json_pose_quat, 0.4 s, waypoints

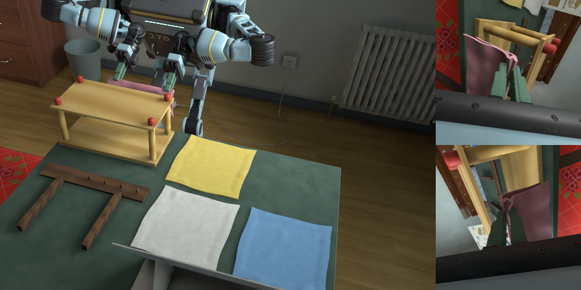R 509 -71 145, 88 -2 -48, -48 1 -88, 8. L 512 129 144, 87 -1 -49, 49 -2 87, 8. Base. Camera 1726 567 981, -75 -15 -65, -25 97 7
{"right": {"position": [0.509, -0.071, 0.145], "rotation": [0.356, -0.603, 0.614, -0.365], "gripper": 0.008}, "left": {"position": [0.512, 0.129, 0.144], "rotation": [0.357, 0.618, 0.602, 0.357], "gripper": 0.008}, "base": [0.000, 0.000, 0.000]}

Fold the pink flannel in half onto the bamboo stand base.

{"right": {"position": [0.518, -0.081, 0.136], "rotation": [0.424, -0.557, 0.565, -0.437], "gripper": 0.007}, "left": {"position": [0.521, 0.118, 0.135], "rotation": [0.425, 0.573, 0.557, 0.425], "gripper": 0.006}}
